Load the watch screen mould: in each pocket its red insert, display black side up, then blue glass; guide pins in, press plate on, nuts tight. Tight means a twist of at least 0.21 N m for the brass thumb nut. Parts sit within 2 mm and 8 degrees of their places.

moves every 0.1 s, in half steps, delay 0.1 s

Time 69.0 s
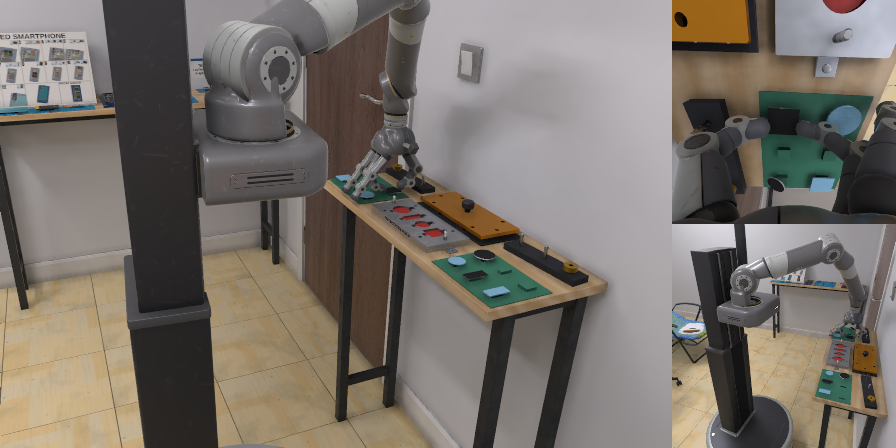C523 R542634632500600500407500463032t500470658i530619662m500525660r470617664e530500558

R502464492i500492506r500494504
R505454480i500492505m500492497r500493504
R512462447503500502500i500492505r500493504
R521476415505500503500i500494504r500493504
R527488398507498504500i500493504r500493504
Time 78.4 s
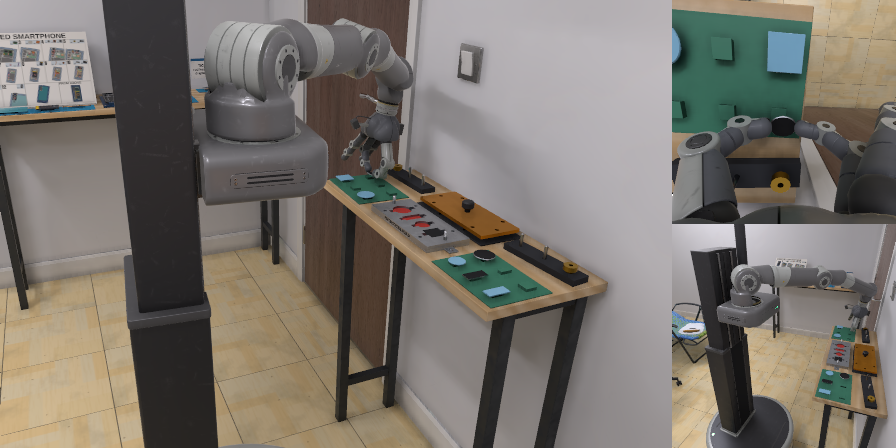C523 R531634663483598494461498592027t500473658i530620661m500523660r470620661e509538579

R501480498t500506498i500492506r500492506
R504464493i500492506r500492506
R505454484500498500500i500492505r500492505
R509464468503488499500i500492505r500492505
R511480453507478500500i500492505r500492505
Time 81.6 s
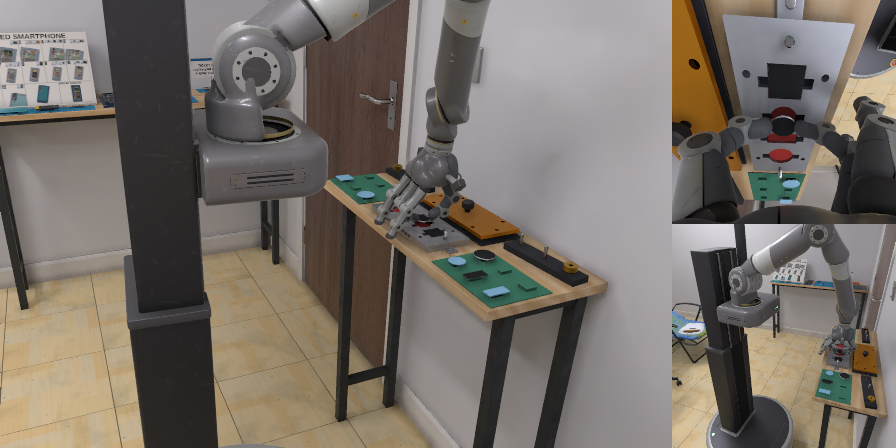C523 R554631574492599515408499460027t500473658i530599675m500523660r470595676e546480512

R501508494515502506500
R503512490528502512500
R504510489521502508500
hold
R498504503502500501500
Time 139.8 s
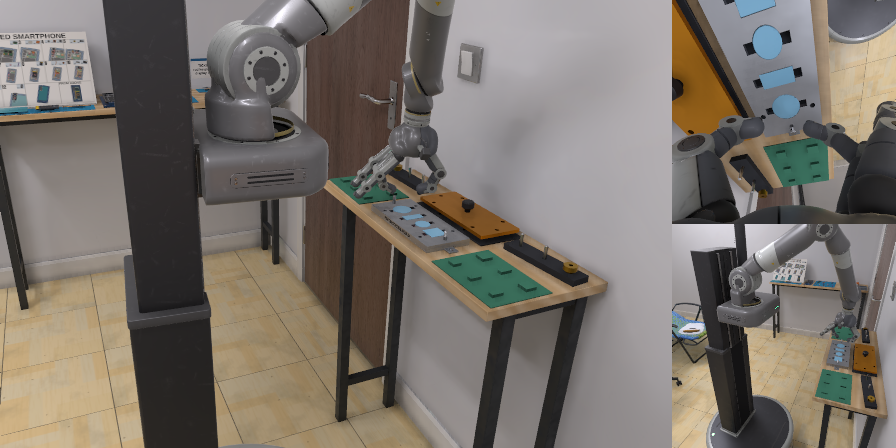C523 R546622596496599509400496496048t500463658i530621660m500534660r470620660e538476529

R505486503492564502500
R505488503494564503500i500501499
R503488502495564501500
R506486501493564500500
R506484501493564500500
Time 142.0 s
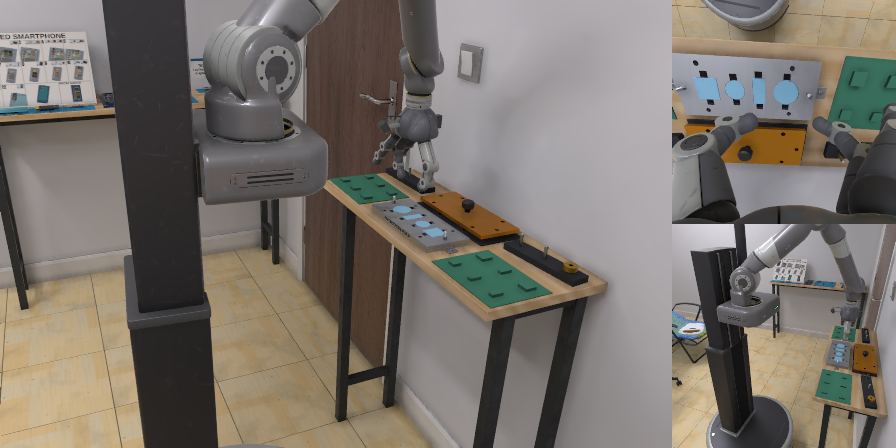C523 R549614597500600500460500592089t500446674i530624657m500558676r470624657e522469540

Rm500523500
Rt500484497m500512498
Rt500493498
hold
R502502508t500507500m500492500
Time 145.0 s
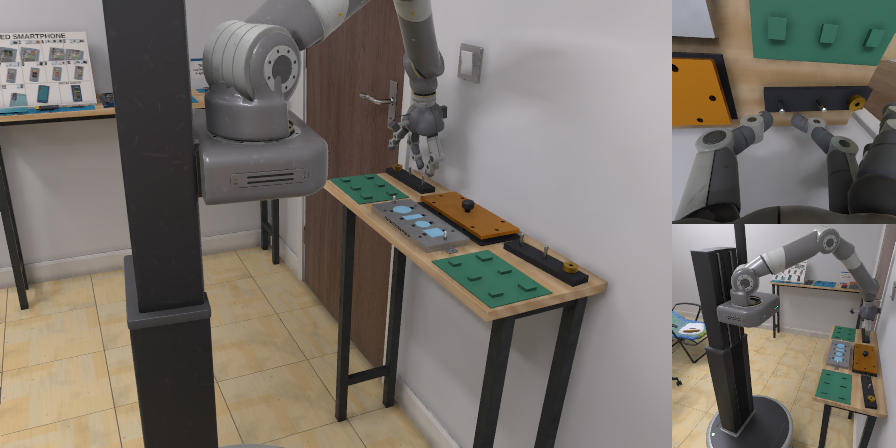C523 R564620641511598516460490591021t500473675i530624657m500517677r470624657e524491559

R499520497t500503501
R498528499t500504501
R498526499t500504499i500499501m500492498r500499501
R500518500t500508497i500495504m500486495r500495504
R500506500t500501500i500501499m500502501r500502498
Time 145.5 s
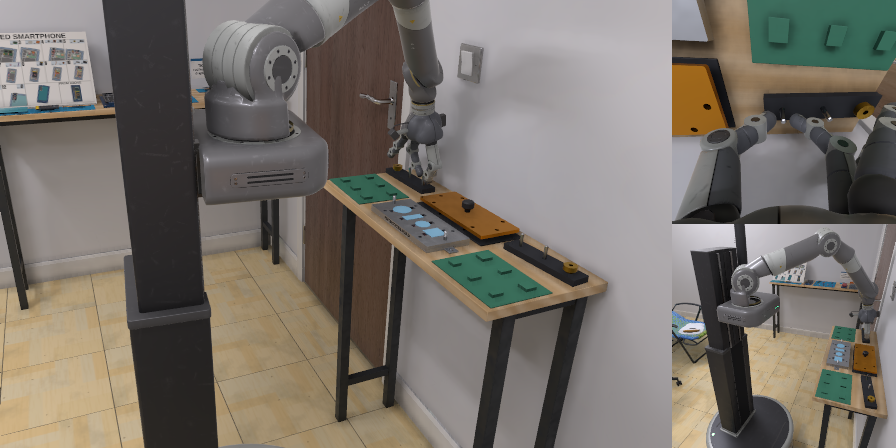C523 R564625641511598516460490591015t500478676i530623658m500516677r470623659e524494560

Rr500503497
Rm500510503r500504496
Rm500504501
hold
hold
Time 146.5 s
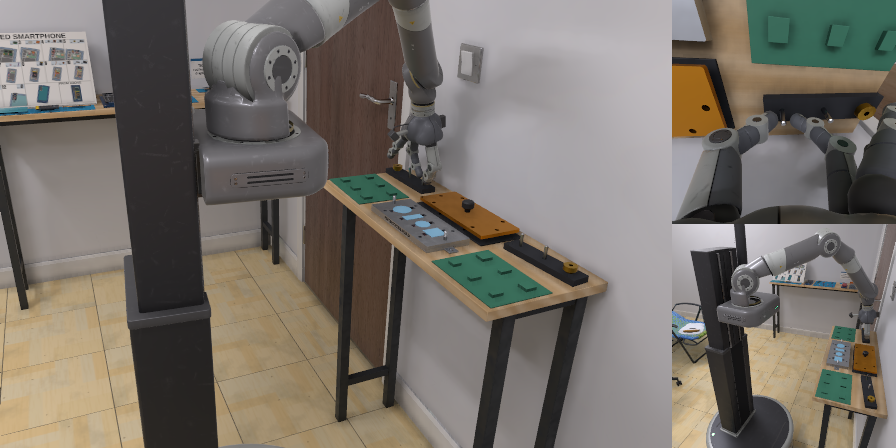C523 R564626641511598516460490591014t500481676i530624657m500517678r470624657e525495561

Rt500505500m500495500
Rt500505500m500495500
Rt500505500m500495500
Rt500503499i500499500m500495498r500499501
Rt500506497i500496504m500488495r500496504
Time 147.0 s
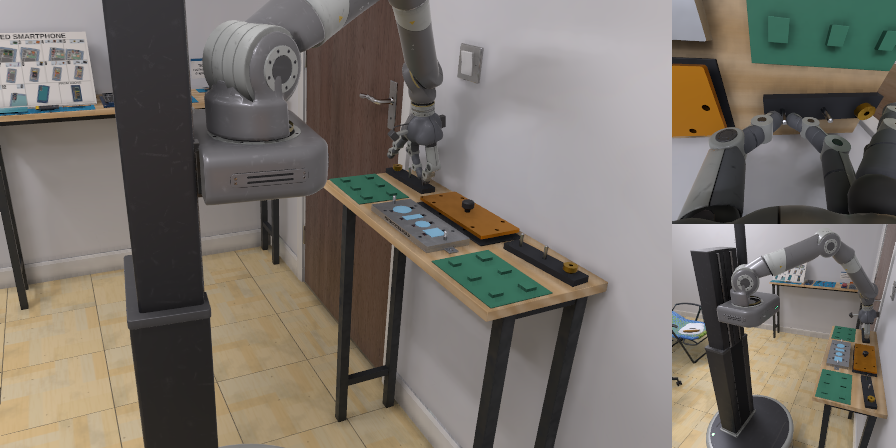C523 R564626641512598516460490591005t500486677i530624657m500513679r470624657e524495561

Rt500510495i500493506m500482491r500493506
Rt500511495i500492506r500492506
R500492500t500512495i500492506m500482492r500492506
R501480498i500492506r500492506
R497470489i500492505r500492505
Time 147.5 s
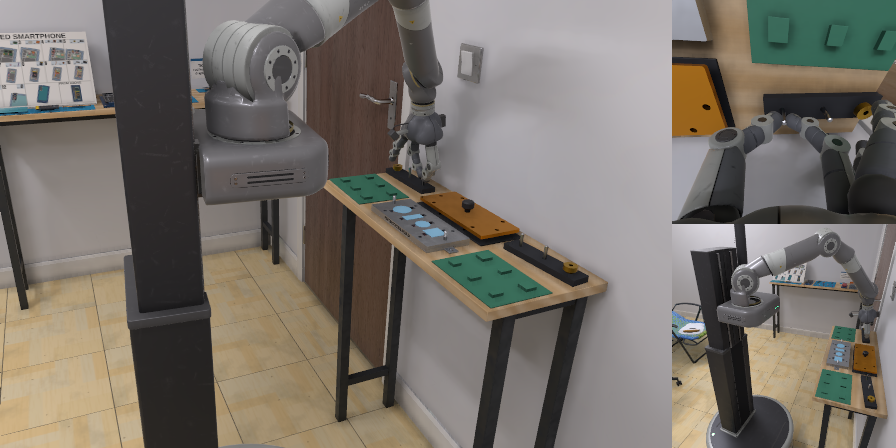C523 R564625641511598516460490591002t500486676i530615665m500512678r470615664e524494561

R493466475i500492505r500492505
R486472448i500492505r500492505
R479486416i500492505r500492505
R474498397500500500500i500492505r500492505
R471500393i500493504r500491504
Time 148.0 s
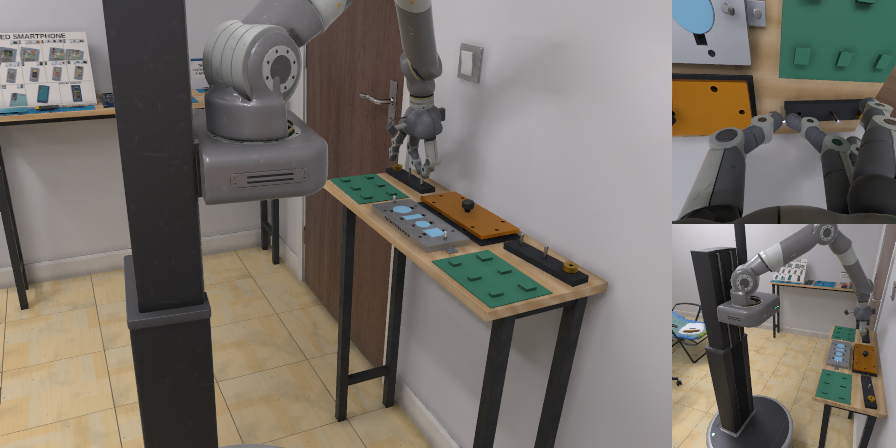C523 R560618627512598516460490591002t500486676i530603672m500512678r470603672e523482553

R472500396
R474500402i500497501r500495502
R480506426
R489516459
R497518485i500498501
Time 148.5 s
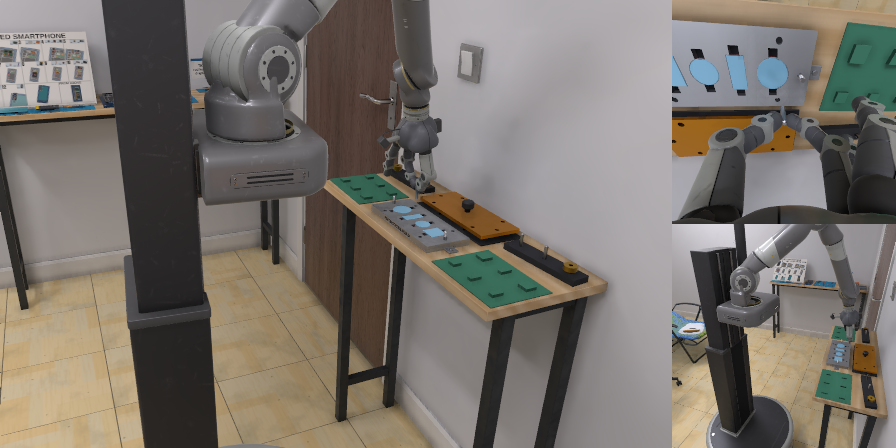C523 R553619602512598517460489591002t500486676i530597676m500512678r470595676e521469543

R501512498
hold
R500502500
hold
hold
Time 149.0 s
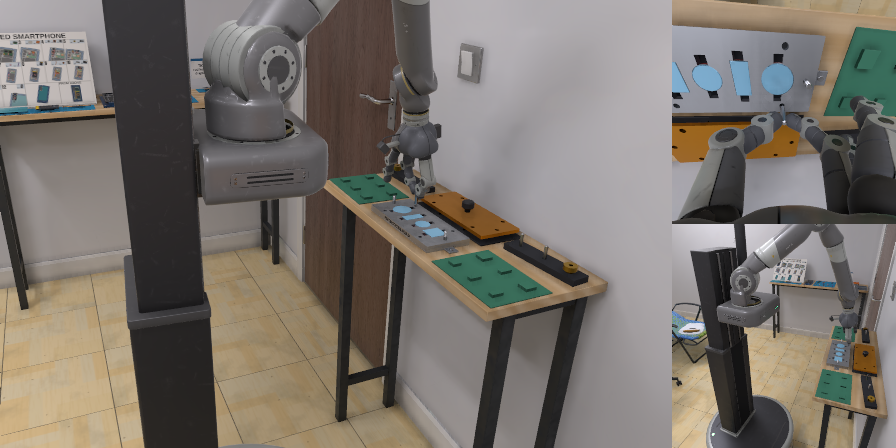C523 R553622601512598516460490591002t500486676i530595677m500512678r470595676e521470543

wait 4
R499502497
R499506497
R500508500
R500506500
R500506500
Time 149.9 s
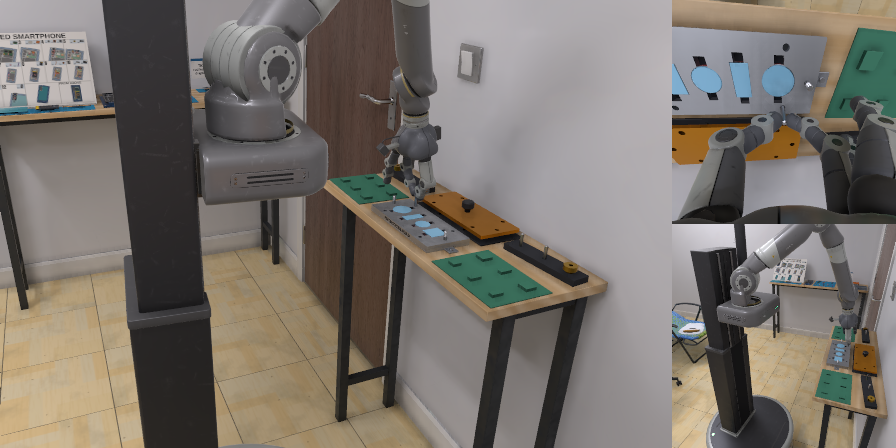C523 R553623601512598516460490591002t500486676i530595677m500512678r470595676e522471544

R500508500
R500510500
R500510500
R500508500
hold
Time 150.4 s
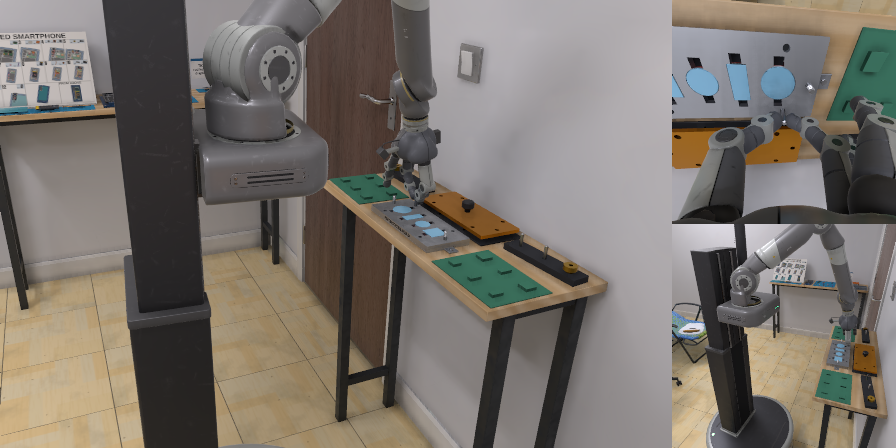C523 R553625601512598516460490591002t500486676i530595677m500512678r470595676e522472545

hold
hold
Rt500506498m500491497
R501498498t500499500m500499500
R501496498t500498500m500501500
R500492500t500497500m500502500
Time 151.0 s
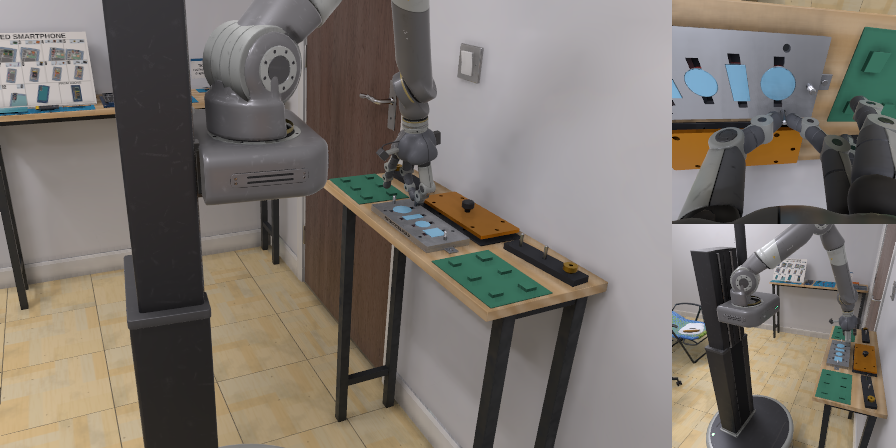C523 R553626601512598516460490591004t500486676i530595677m500512678r470595676e522473545

R499478502t500497499m500504499
R499462509t500492499i500509496m500508499r500508496
R501460538t500493500i500517491m500507500r500519490
R503468571i500518489r500520489
R504484593i500514491r500519487
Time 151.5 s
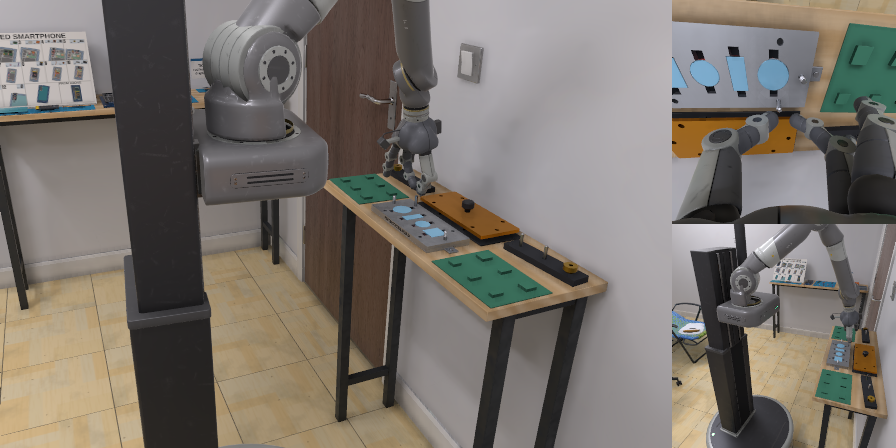C523 R554618605512598517460489591017t500479675i530602673m500519678r470602673e521470543

R507496601i500512491r500513490e491538548
R507500601i500511491
R505500600i500508493r500505496
R507500601r500503498
R507500601
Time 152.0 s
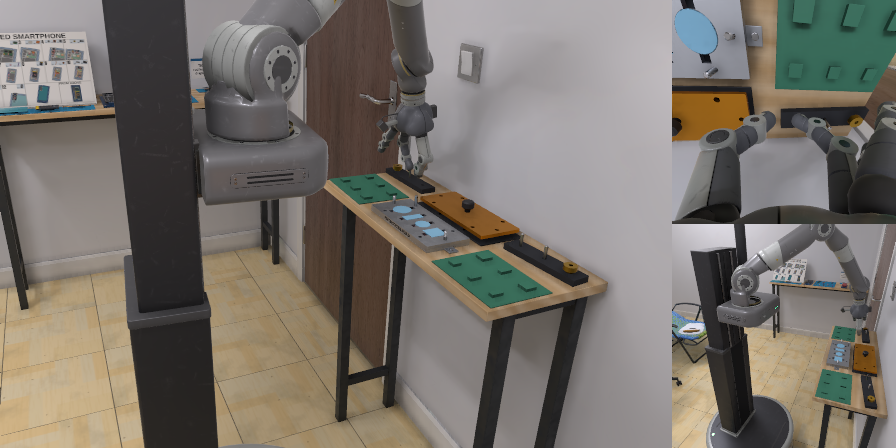C523 R555616632511598516460490591021t500477676i530622659m500521678r470623658e519480555

R506502594
R505504584i500501499r500501499
R505508556
R504514525
R503512506
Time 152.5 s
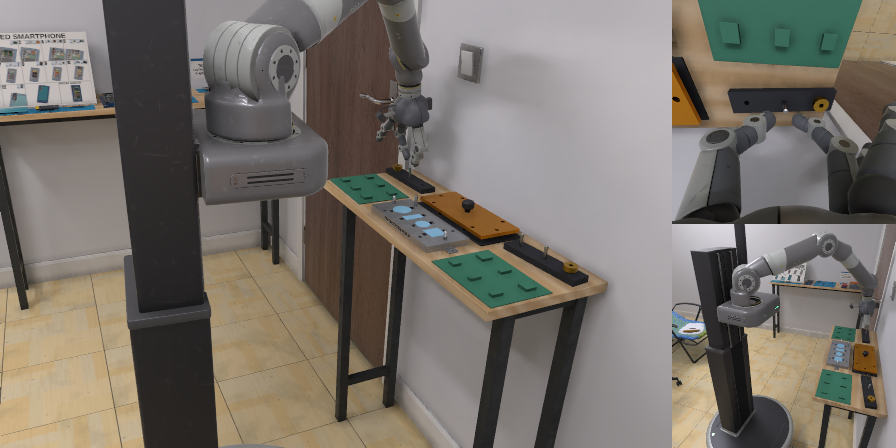C523 R556618655511598515460490591021t500477676i530624657m500521678r470623658e517497567

R502506501
hold
hold
R500500500
hold
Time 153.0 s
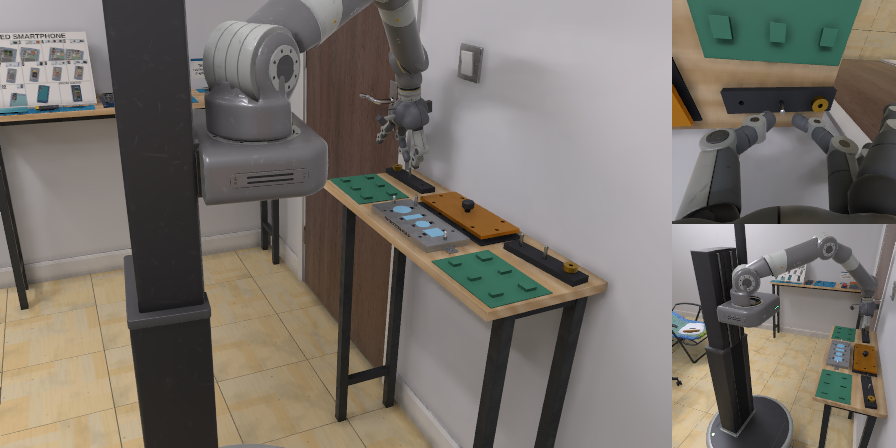C523 R557619656512598516460490591021t500477676i530625657m500521678r470623658e518499568

hold
hold
hold
R498514499t500502499i500499501m500497499r500501499
R498528499t500506498i500496504m500491497r500499501
R500528500t500502499i500500501m500496499r500501499
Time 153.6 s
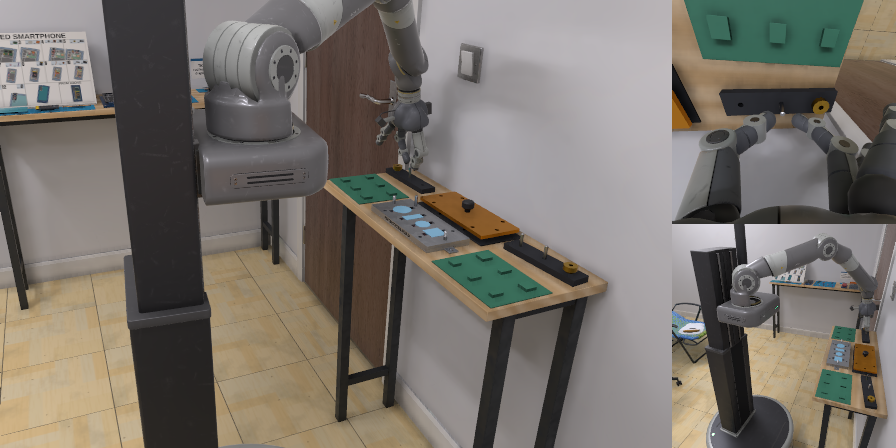C523 R556622656512598516460490591020t500477676i530624657m500520678r470623659e518500568

R500520500t500506498i500495504m500492497r500499501
R500512500t500499501i500502498m500504502r500502498
hold
R500498500i500505496
Rt500498501i500505496r500503497
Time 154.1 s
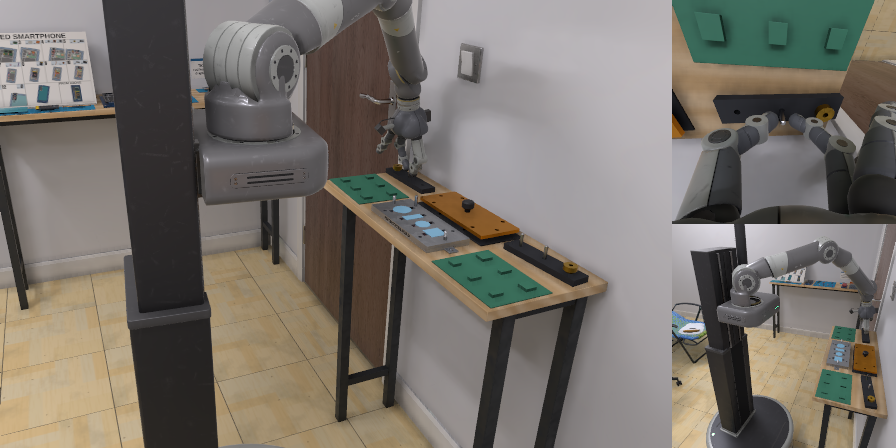C523 R557626657512598516460490591015t500480675i530621660m500518678r470622660e518503569

Rt500503501i500503497m500496500r500503497
Rt500504500m500495500
Rt500505500m500494500
Rt500505500m500495500
Rt500505500m500494500
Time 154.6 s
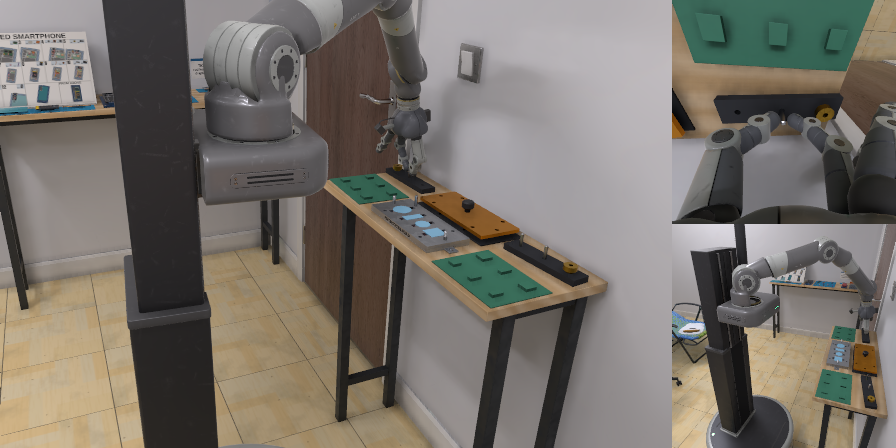C523 R556626657512598516460490591008t500483676i530621660m500514678r470621660e518503569

Rt500505500m500494500
Rt500502499i500503497m500495498r500503497
Rt500506497i500500499m500489494r500499500
Rt500510495i500496503m500482491r500496503
Rt500511495i500493505r500493505
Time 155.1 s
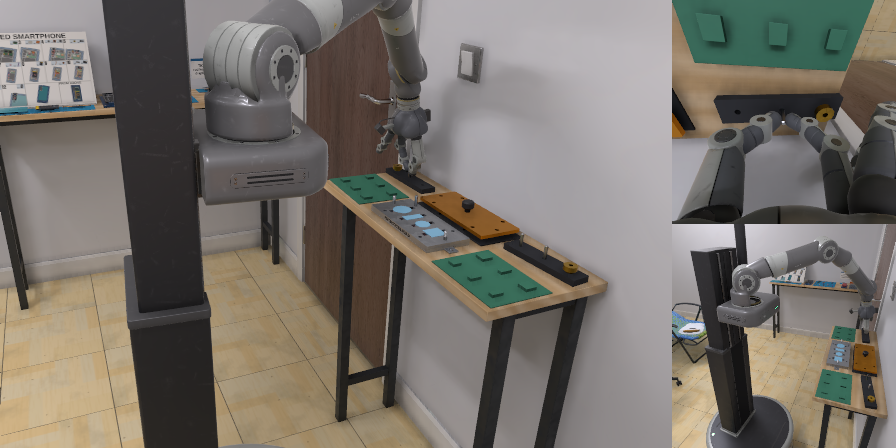C523 R556626656512598516460490591003t500485676i530619662m500511678r470619662e518503569

R500498500t500512495i500494505m500483492r500494504
R500488500i500496503r500496502
R501476498i500499501
R498464492i500498501r500502499
R492458482
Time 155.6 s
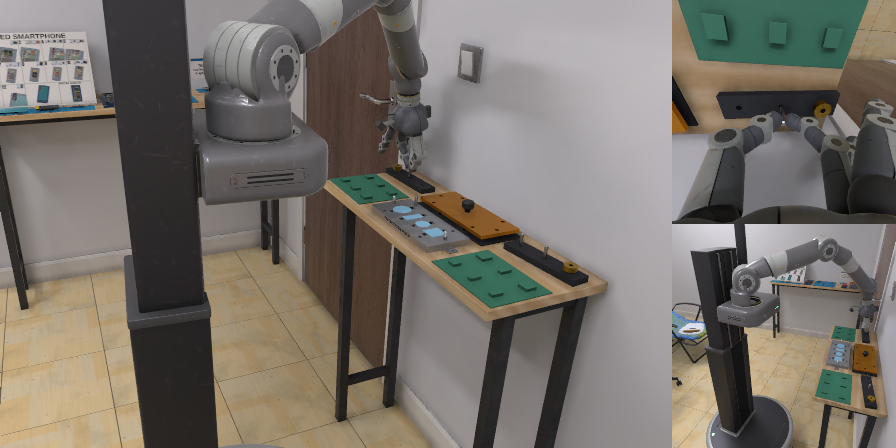C523 R557622656512598516460490591002t500485676i530610669m500511678r470604673e518501568

R483464453
R473478422
R467488405
R464496403
R464500403
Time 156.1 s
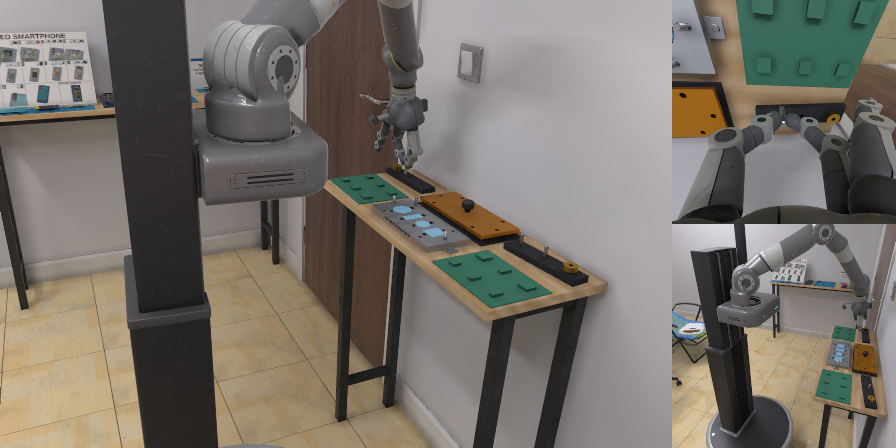C523 R550615638512598517460489591002t500485676i530603673m500511678r470608671e516483560

R465502404
R465500401
R464500403
R465500404
R465502404
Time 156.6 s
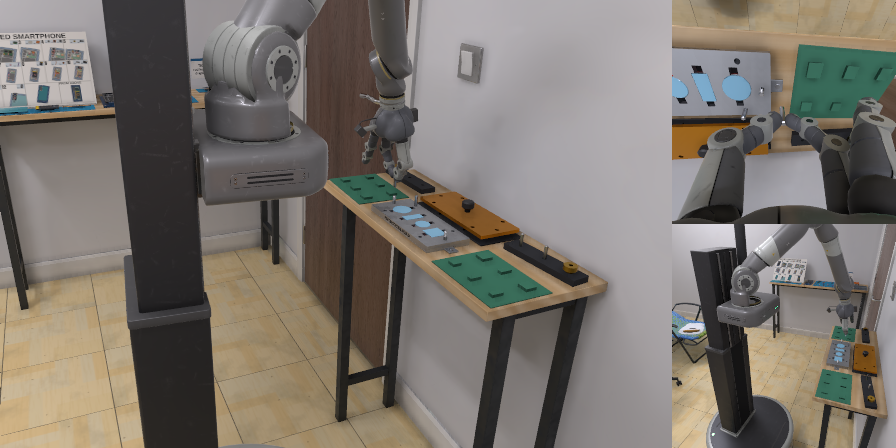C523 R540615611512598517460489591002t500485676i530603673m500511678r470608670e511467549

R468510412
R474520425
R486524457
R496524486
R501518498
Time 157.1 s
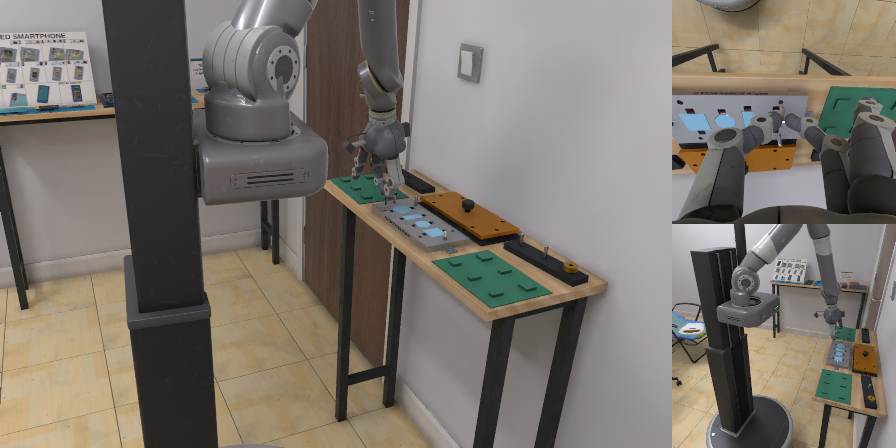C523 R533620593512598517460489591002t500485676i530603673m500511678r470608670e507461545

R502508501
hold
R499500502
hold
R500502500
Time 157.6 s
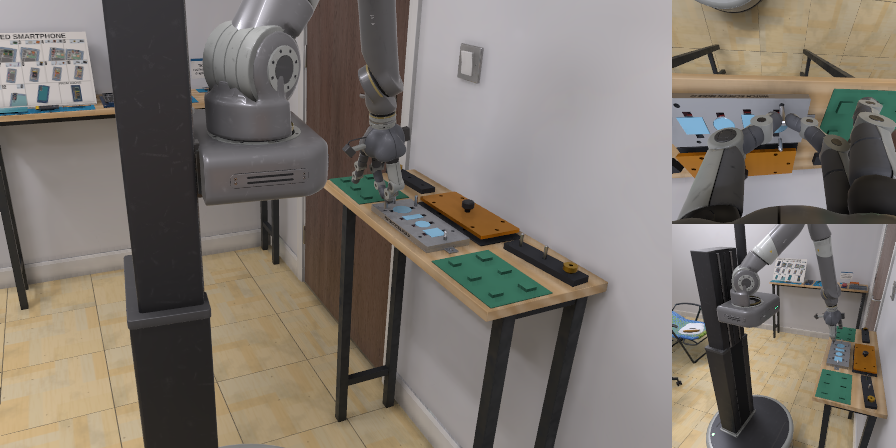C523 R534621593512598516460490591002t500485676i530603673m500511678r470608670e508463546

hold
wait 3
R498502499
R498506499
R498506499
R500506500
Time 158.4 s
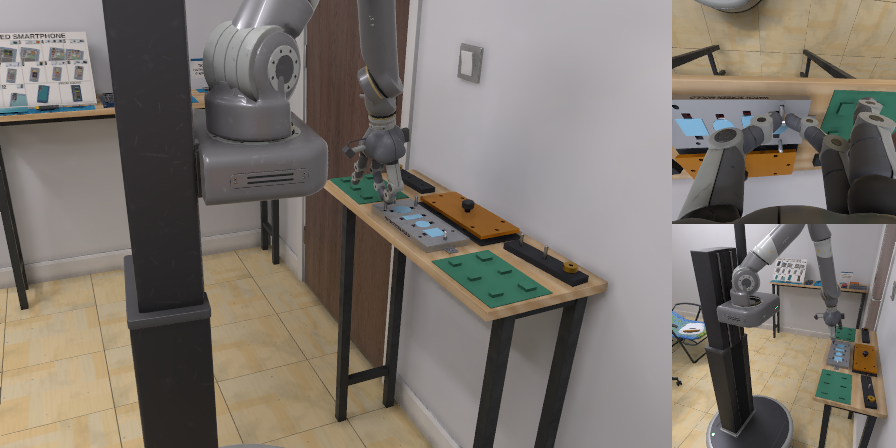C523 R533622593512598516460490591002t500485676i530603673m500511678r470608670e508464547

R501506498
R501508498
R500510500
R500510500
R501508498
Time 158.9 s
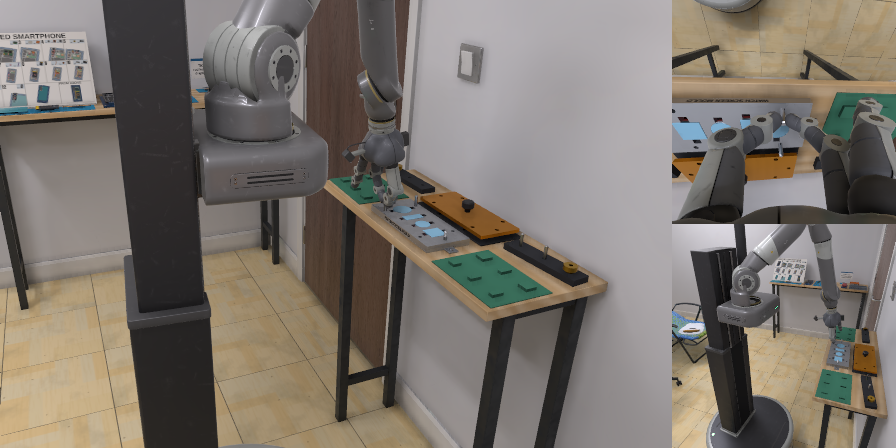C523 R533625593512598516460490591002t500485676i530603673m500511678r470608670e508465549

hold
R500500500
hold
hold
Rt500509497i500504498m500487495
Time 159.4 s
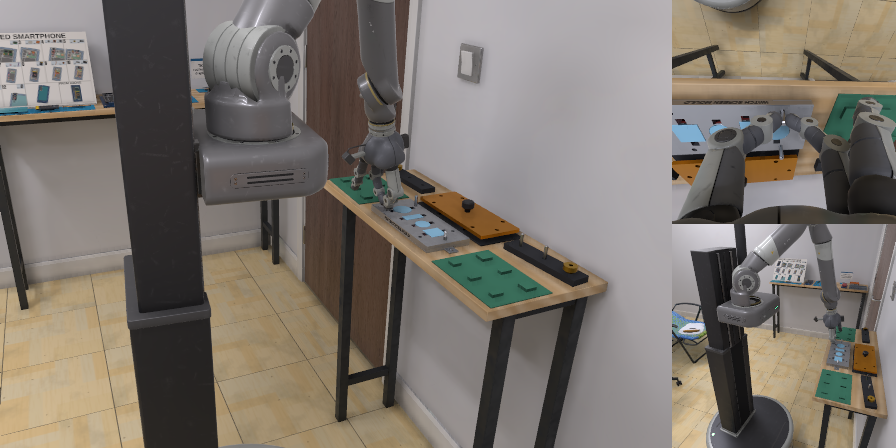C523 R534626593512598516460490591002t500485676i530603673m500511678r470608670e508466550

R500498500t500503499i500501499m500496498
R500496500t500499500i500499500m500501500
R501492498t500498500i500499501m500502500
R505478496t500496500m500503500
R512466491t500496500m500504500
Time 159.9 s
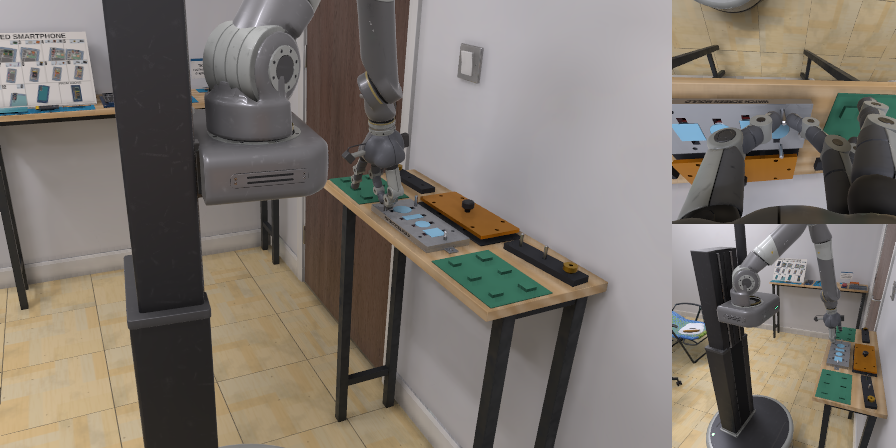C523 R534625593512598516460490591006t500484676i530603673m500513678r470608670e508465549

R541472473t500492500i500510494m500508500r500508494
R570488455t500494500i500511492r500507495
R586498448t500496500r500513490
R588500444i500512491
R586500443i500511491r500506495
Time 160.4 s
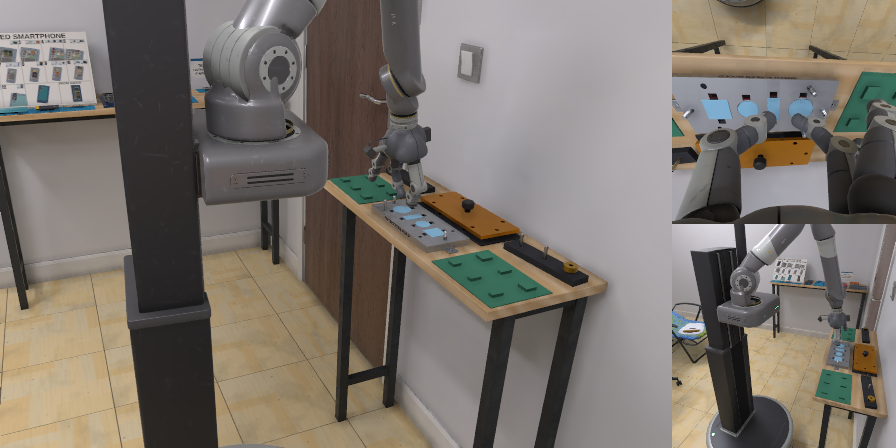C523 R547619584512598516460490591021t500477676i530613666m500521678r470614666e517462537

R586500443r500505495
R588500444i500504496r500504496
R586500443i500504496r500505496
R585500445
R587500446
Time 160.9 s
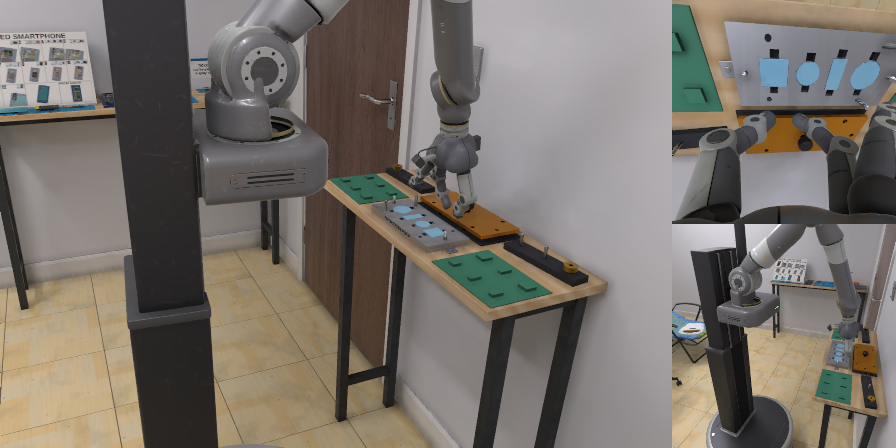C523 R571619569511598516460490591022t500477676i530621661m500522678r470623658e533466518

R585500445
R585500445
R581500448
R574500452
R552500465
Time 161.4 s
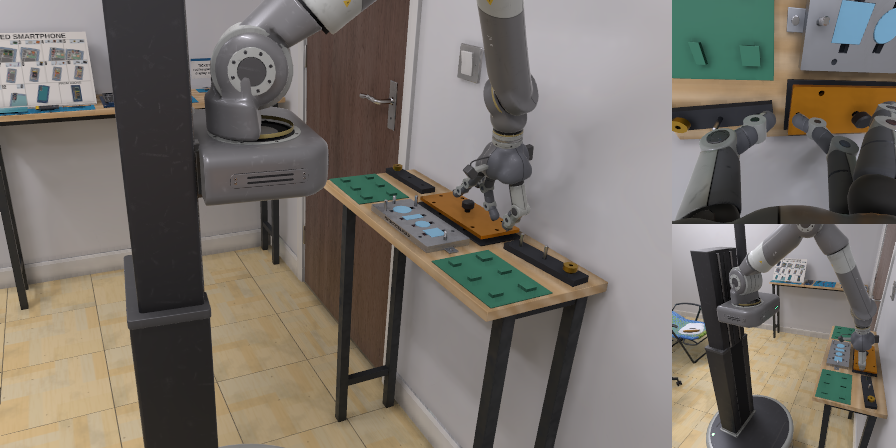C523 R595619553511598516460490591022t500477676i530621661m500522678r470625657e544473500

R529500482
R513500494
R506500497
hold
hold
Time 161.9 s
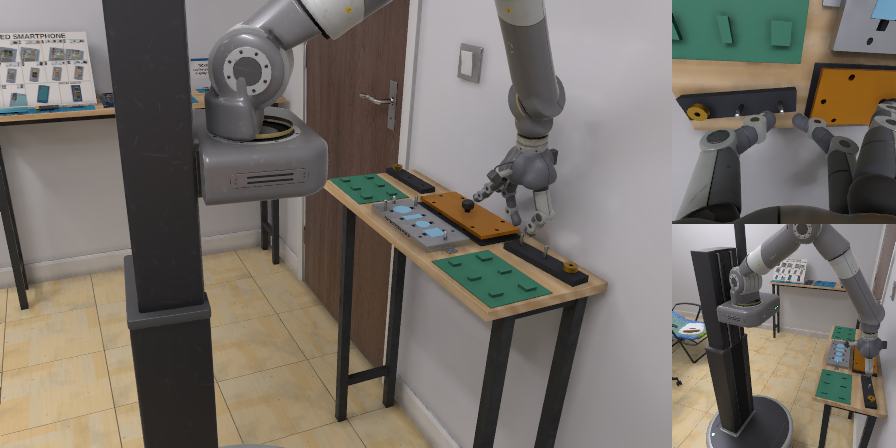C523 R603620548511598516460490591022t500477676i530621661m500522678r470625657e547476495

R500500500
hold
hold
hold
hold
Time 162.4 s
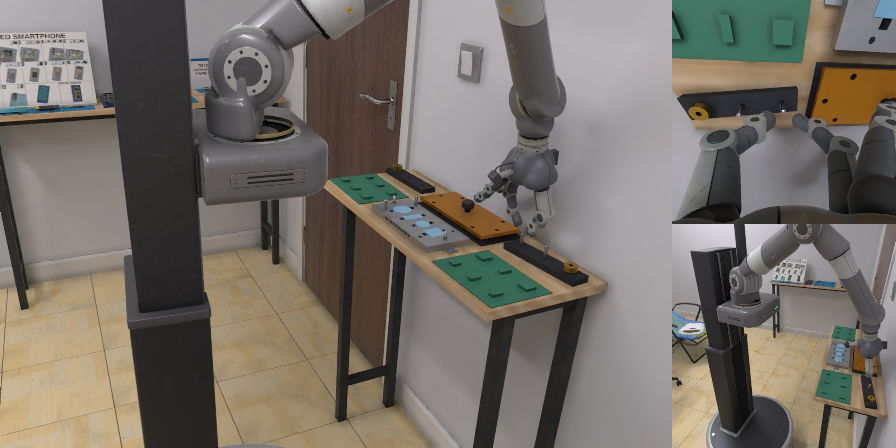C523 R603620548512598516460490591022t500477676i530621661m500522678r470625657e547476495

hold
R499514502t500501500i500504496m500498500
R498528503t500504499i500503497m500494498r500499501
R498528503t500501500i500504496m500499500r500499500
R500520500t500501500i500503497m500499500r500499500
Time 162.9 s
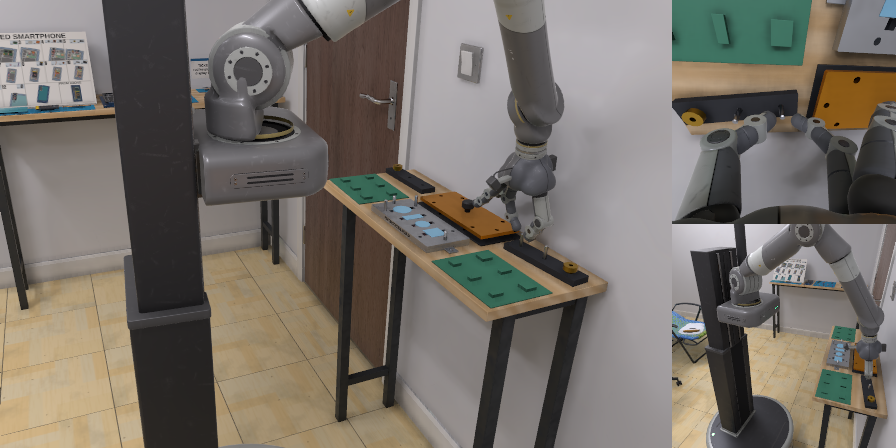C523 R603624549511598516460490591017t500478676i530620661m500519678r470625657e548478496

R499512497i500503497m500501501r500501499
hold
Ri500503497
Ri500506494
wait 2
Rt500505500m500494500
hold
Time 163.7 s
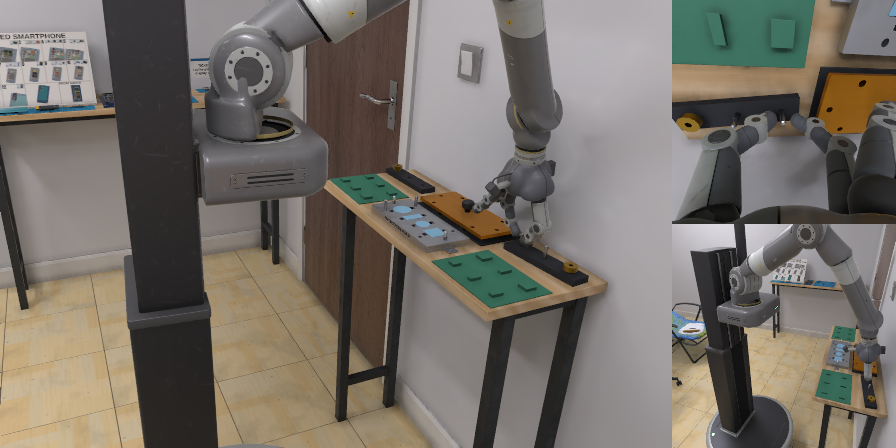C523 R603626548512598516460490591018t500478676i530619662m500519678r470625656e549480497

Rt500505500m500494500
Rt500505500m500494500
Rt500505500m500494500
Rt500502500m500497500
Rt500504498i500505496m500493496r500498502
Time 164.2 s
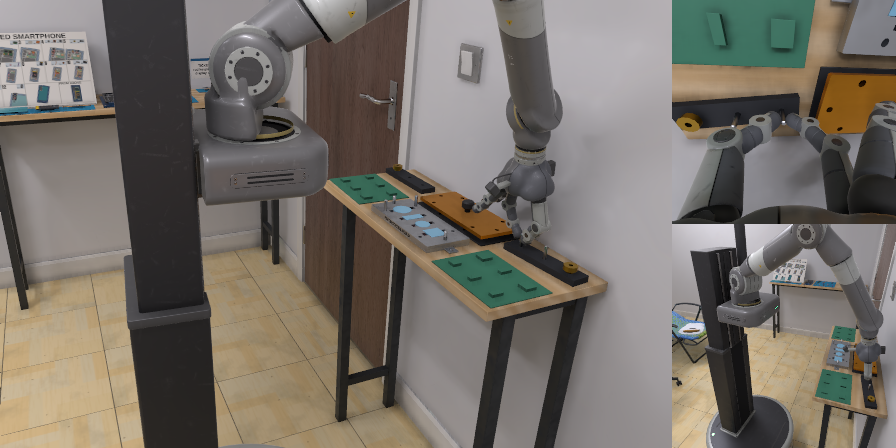C523 R603626548512598516460490591005t500484676i530619662m500512679r470625656e549480497

Rt500508496i500501499m500486493r500493506
Rt500511495i500497503m500482491
Ri500492506r500493506
R500494500t500511495i500493506r500492506
R500484500i500494505r500492506
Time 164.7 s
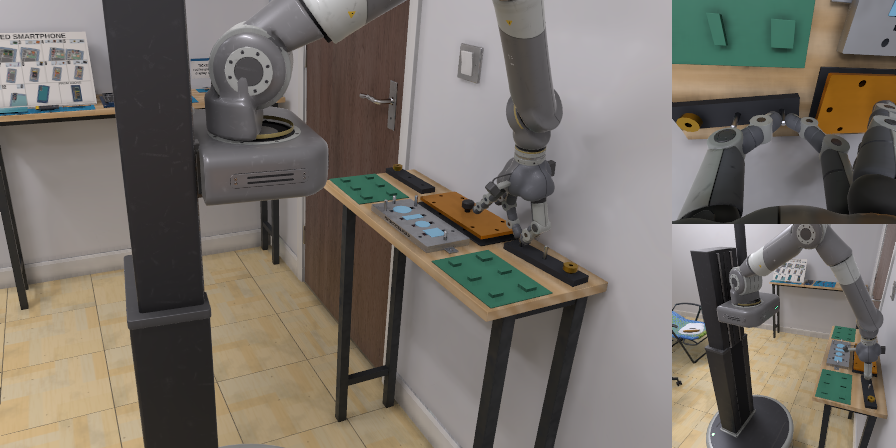C523 R603626548512598516460490591002t500485676i530616665m500511678r470619662e549480497

R494472503i500494504r500492506
R484466507i500496502r500492505
R462472517i500496502r500492505
R433486533i500495503r500495503
R412496541i500493504r500495503
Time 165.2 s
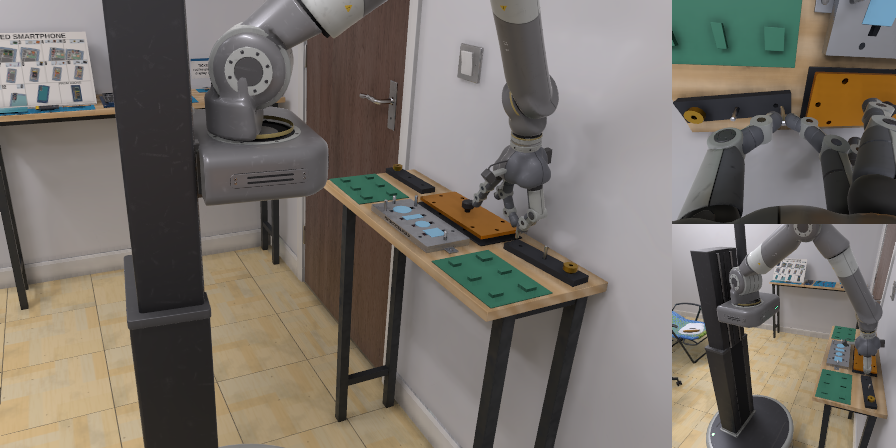C523 R599619550512598516460490591002t500485675i530607670m500511678r470606671e545474497

R405500544
R409500542
R414500541i500497501r500498501
R433506533
R463514520i500497501
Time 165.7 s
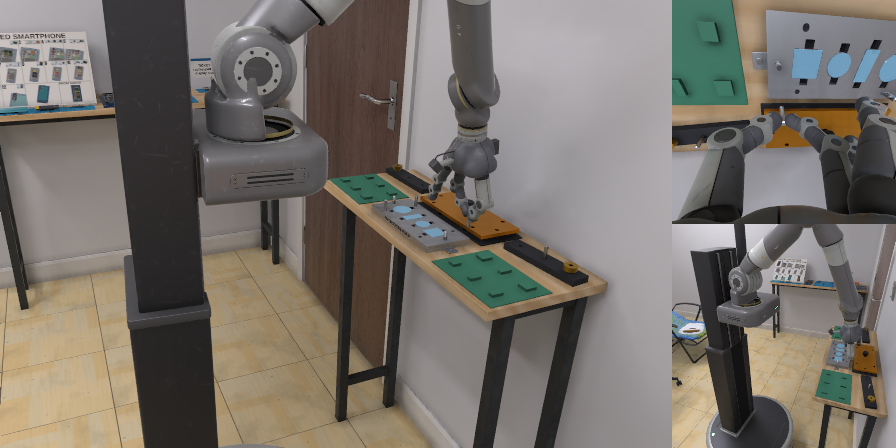C523 R574619562512598516460490591002t500485675i530600674m500511678r470602674e535465512

R488516509i500496501r500498500
R498510503
R500504500i500498501r500498501
R500502500r500496502
hold
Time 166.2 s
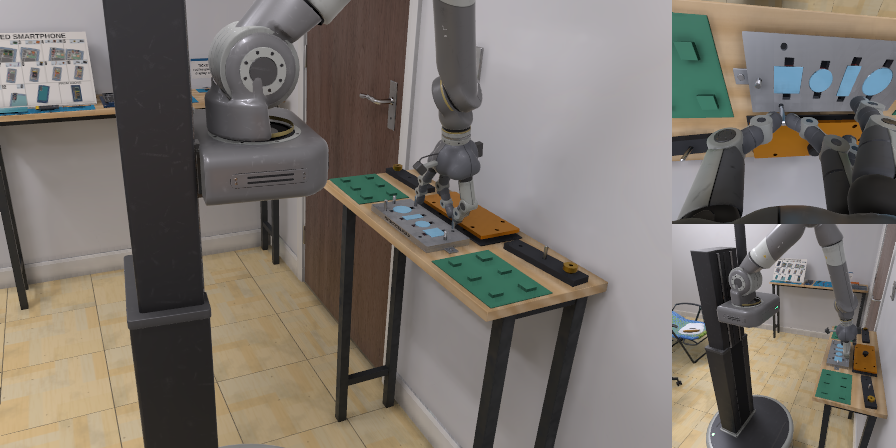C523 R569621565512598516460490591002t500485675i530595676m500511678r470599674e533466518

hold
hold
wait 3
R500502500
R498504499
R499504497
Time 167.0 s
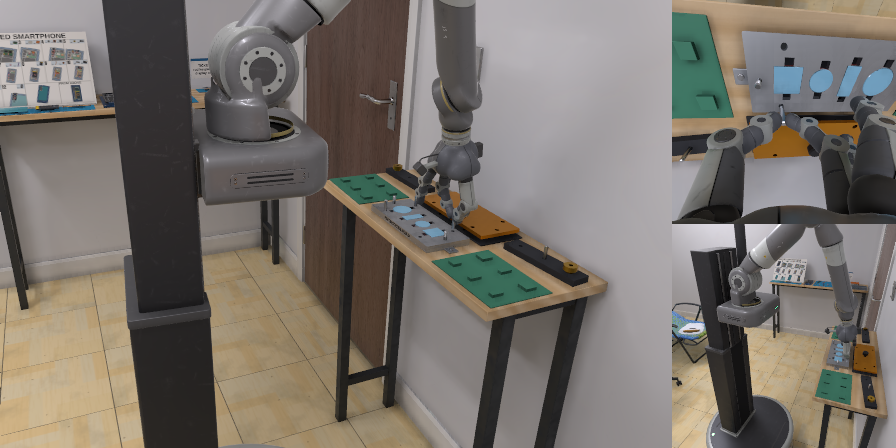C523 R569622565512598516460490591002t500485675i530595676m500511678r470595676e533466518

R501506498
R500506500
R499508502
R500508500
R500508500
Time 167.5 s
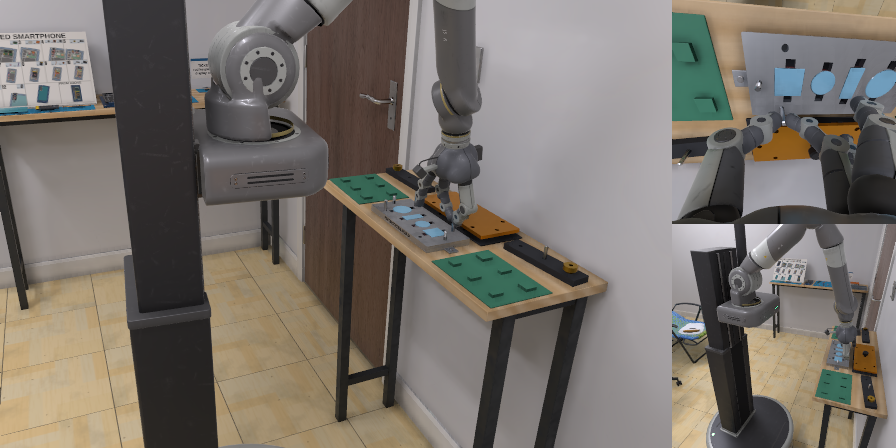C523 R569624565512598516460490591002t500485675i530595676m500511678r470595676e534467519

R500508500
R500508500
hold
hold
hold
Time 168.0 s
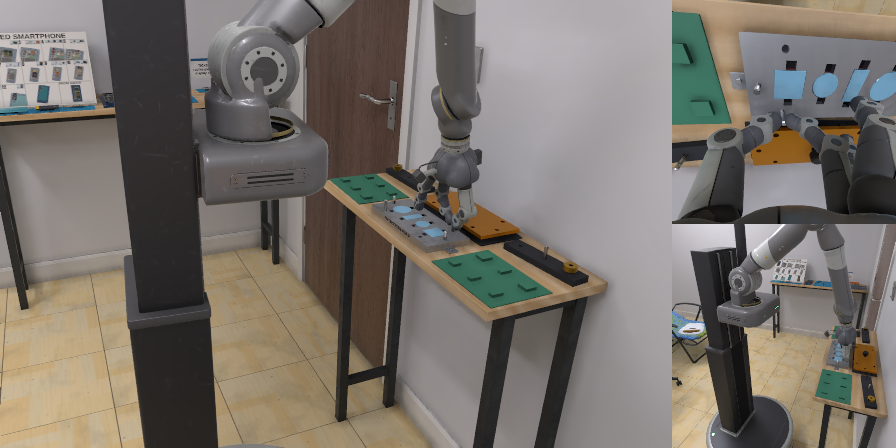C523 R569626565512598516460490591002t500485675i530595676m500511678r470595676e535469520

Rt500505498m500491496
Rt500499500m500499500
R500498500t500498500m500501500
R501492498t500497500m500503500
R505476496t500497500m500504500
R514464487t500493500i500508496m500509500r500508496
R542474467t500494500i500517491r500517491
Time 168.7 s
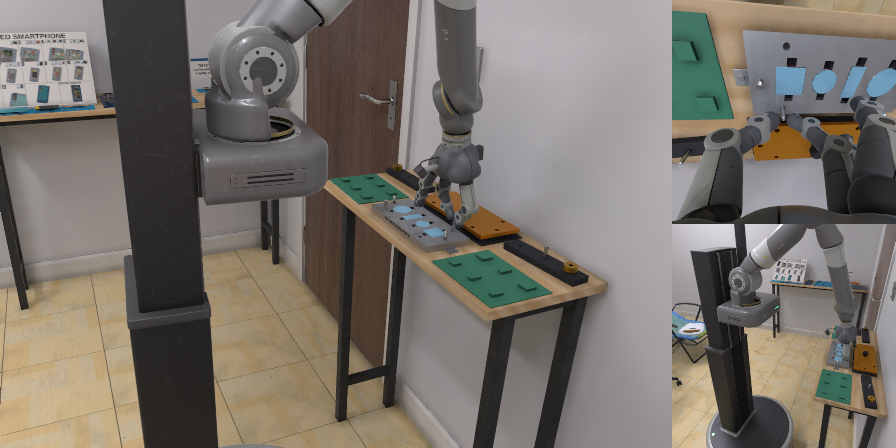C523 R570622564512598516460490591010t500482676i530595676m500515678r470595676e534467518

R573490445i500517490r500523486
R588500435i500516489r500519487
R589500434i500514489
R585500436i500512491r500508493
R585500436
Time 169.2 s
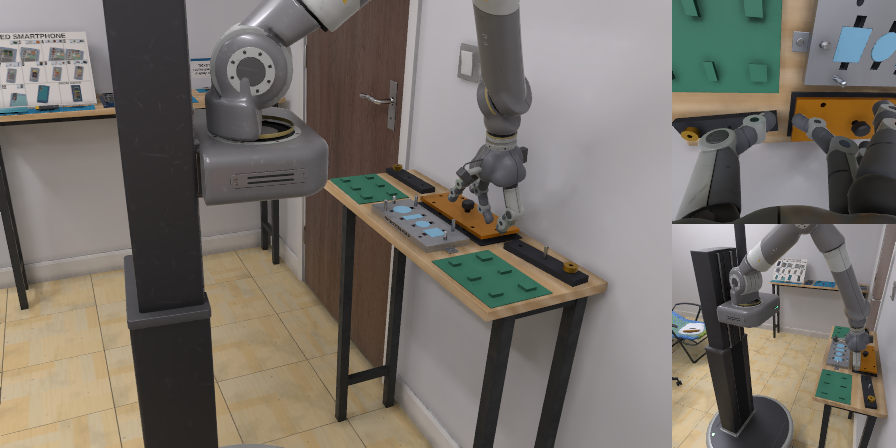C523 R590619549511598516460490591022t500476676i530619662m500522678r470620661e542470500

R584500438i500504497
R577500443
R554500459r500501499
R531500479
R515500490
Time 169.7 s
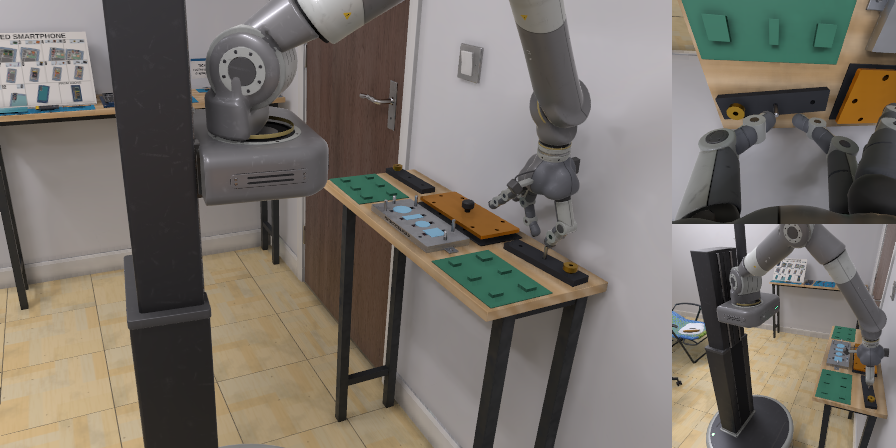C523 R610619535511598516460489591022t500476676i530625657m500522678r470624657e548478484

R506500494
R504500498
hold
hold
hold
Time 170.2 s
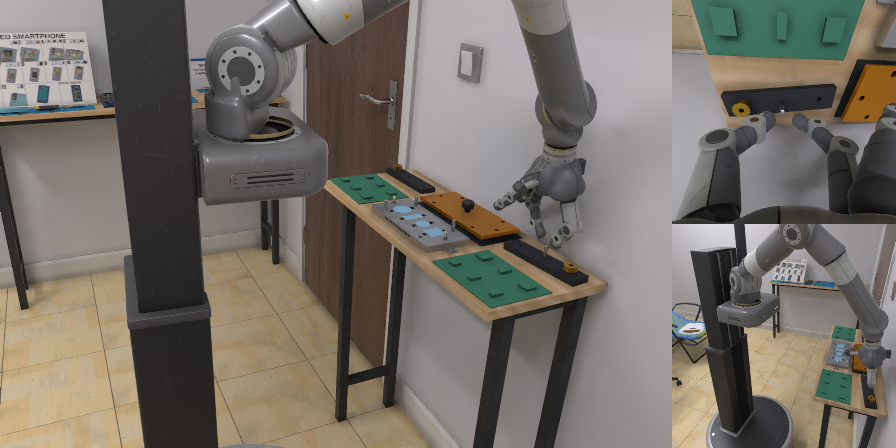C523 R611620533512598516460490591022t500476676i530625657m500522678r470625657e549479483

hold
hold
hold
hold
hold
